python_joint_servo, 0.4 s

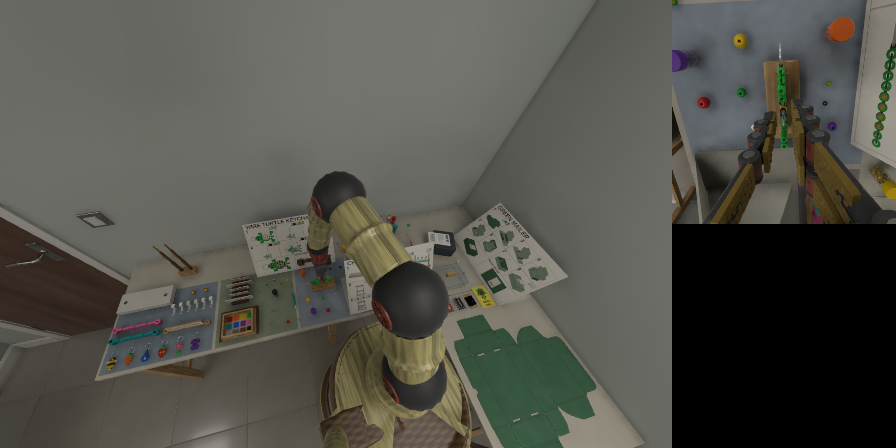R joints -9 24 50 90 -1 16 107, 501 78 114, 0 0 -100, 99 -12 0, 16. Torso joints 426. Base. Camera 50 167 1110, 58 -21 -79, -33 -94 0
arm.servo_j([-0.164, 0.425, 0.873, 1.565, -0.010, 0.273, 1.862])
arm.gripper.move(0.016)
torso.move(0.426)
base.move(0.000, 0.000, 0.000)

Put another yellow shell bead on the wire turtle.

arm.servo_j([-0.305, 0.524, 0.791, 1.428, -0.004, 0.402, 1.957])
